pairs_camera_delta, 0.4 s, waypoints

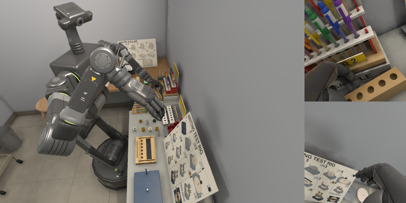R -25 32 566, 4 74 67, 97 14 -21, 96, tips 15 -12 123, 21 106 124, 4 106 125, -13 107 122, -28 104 102. L 41 -88 1417, 9 82 56, -95 24 -20, 42, tips 15 -19 124, 24 -76 125, 6 -76 125, -10 -40 66, -21 -39 60. Base. Camera 928, -4 -74 -67

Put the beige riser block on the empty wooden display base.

R: position x=+0 y=+0 z=+0 | L: position x=+0 y=+0 z=+0 grip=-11 thumb thumb_x=+0 thumb_y=-5 thumb_z=+0 index index_x=+0 index_y=+6 index_z=+0 middle middle_x=+1 middle_y=+7 middle_z=+0 ring ring_x=+0 ring_y=+0 ring_z=+0 little little_x=+0 little_y=+0 little_z=+0 | base forward=+0 left=+0 turn_left=+0.0
